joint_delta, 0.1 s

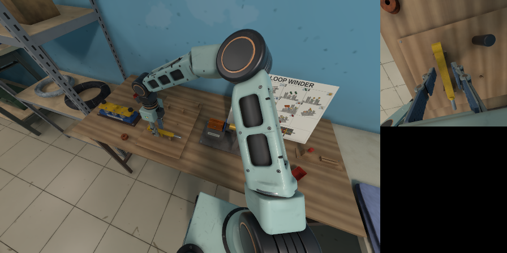R joints -25 52 48 90 -44 58 -3, 331 461 50, 1 1 -100, 100 1 1, 42. Torso joints 343. Base. Camera -10 160 641, 56 21 -80, 34 -94 0

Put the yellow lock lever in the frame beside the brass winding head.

R501500500501500500500460 B500500500
